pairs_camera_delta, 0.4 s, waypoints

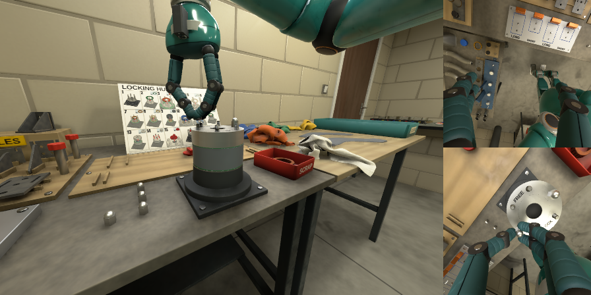R -47 -67 267, 0 97 26, 97 7 -24, 1, tips 0 -10 145, 12 9 147, -12 9 147. L -460 -191 -229, 0 97 26, 77 -17 62, 126, tips 0 75 145, 12 -74 147, -12 -74 147. Base. Head -40 15. Camera 1019, 0 -97 -26

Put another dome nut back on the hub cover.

R: position x=+0 y=+7 z=+1 grip=-1 thumb thumb_x=+0 thumb_y=+7 thumb_z=-3 index index_x=+0 index_y=-5 index_z=-2 middle middle_x=+0 middle_y=-5 middle_z=-2 | L: position x=+0 y=+0 z=+0 | base forward=+0 left=+0 turn_left=+0.0
